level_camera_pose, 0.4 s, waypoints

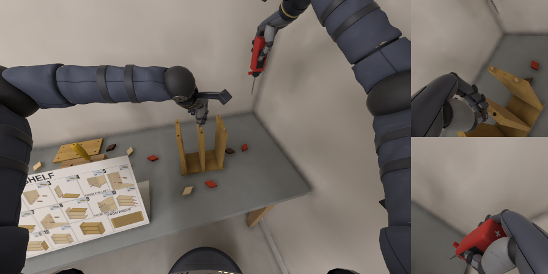R 198 188 572, -1 100 0, -25 0 97, 34, tips 25 29 122, 23 79 125, 4 78 125, -12 65 120, -27 73 109. L -18 352 399, -1 100 0, -27 -1 -96, 0, tips 15 -40 124, 24 -55 125, 7 -53 125, -9 -40 63, -22 -39 57. Base. Head 0 47. Camera 670, 0 73 68, 100 0 0
R549547393499600500475500597034t500500500i500500500m500500500r500500500l500500500 L496588350499600500473499404000t500500500i500500500m500500500r500500500l500500500 B500500500 E500500

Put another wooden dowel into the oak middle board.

R549547393500600500475500597019t501546472i498464489m501488497 L496591350499600500474500404000t500498500i500502499
